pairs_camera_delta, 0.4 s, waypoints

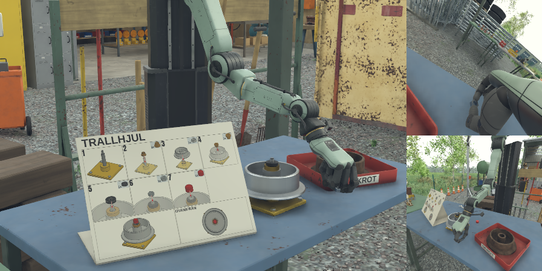R 395 167 1655, 2 98 22, 59 17 -79, 5, tips 22 39 128, 25 72 130, 8 54 76, -14 52 67. Base. Camera 614, 0 -97 -25

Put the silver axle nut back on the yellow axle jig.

position x=-20 y=-75 z=-21 rotation rx=+0.1 ry=-3.3 rz=-1.0 grip=-5 thumb thumb_x=+1 thumb_y=+9 thumb_z=-3 index index_x=+1 index_y=-8 index_z=-4 middle middle_x=+0 middle_y=-1 middle_z=+1 ring ring_x=+0 ring_y=+0 ring_z=+0 | base forward=+0 left=+0 turn_left=+0.0
